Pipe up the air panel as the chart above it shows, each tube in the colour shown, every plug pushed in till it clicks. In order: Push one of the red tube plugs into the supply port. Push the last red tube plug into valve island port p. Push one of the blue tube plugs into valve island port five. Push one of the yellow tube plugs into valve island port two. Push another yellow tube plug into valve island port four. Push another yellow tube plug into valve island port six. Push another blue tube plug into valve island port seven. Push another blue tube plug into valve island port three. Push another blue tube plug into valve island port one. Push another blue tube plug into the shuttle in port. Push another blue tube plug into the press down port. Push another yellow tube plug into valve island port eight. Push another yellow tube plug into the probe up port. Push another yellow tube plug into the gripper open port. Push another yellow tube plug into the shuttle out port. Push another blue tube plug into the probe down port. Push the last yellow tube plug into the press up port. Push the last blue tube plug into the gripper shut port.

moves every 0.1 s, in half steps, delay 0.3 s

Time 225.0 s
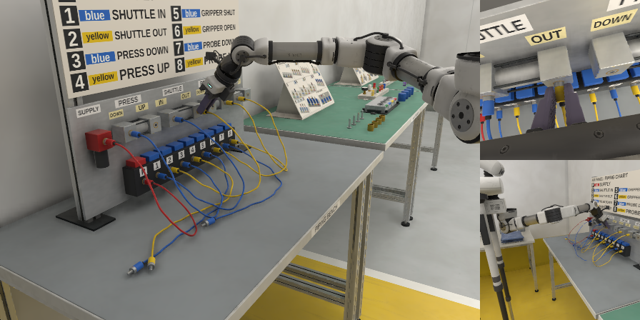C519 R466564559445577534553500585013e587523525

R502500498
R502500498
hold
hold
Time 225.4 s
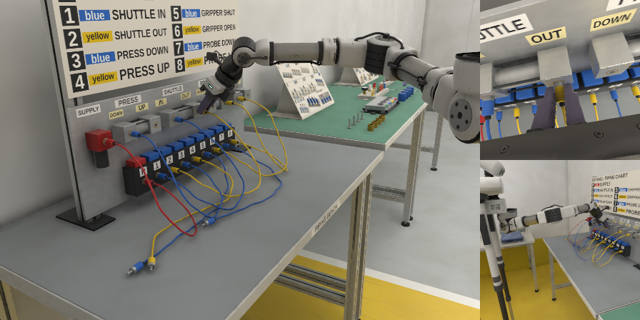C519 R466564559444575535553500585013e588523526

R502500498500500500515
R502500498500500500508
hold
R502500498
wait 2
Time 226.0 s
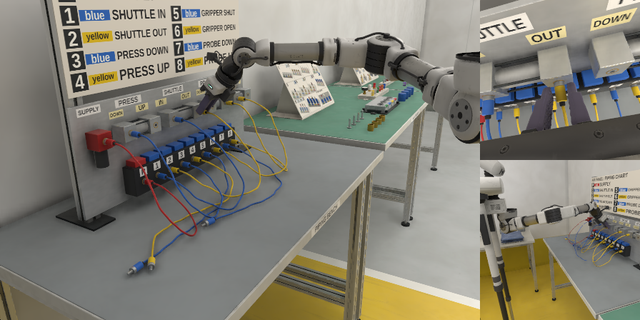C519 R467564559444575535553500585028e589523526

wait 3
R509486493500500500503
R521472483500498500500
R536464463500492500500
R542470442500486500500
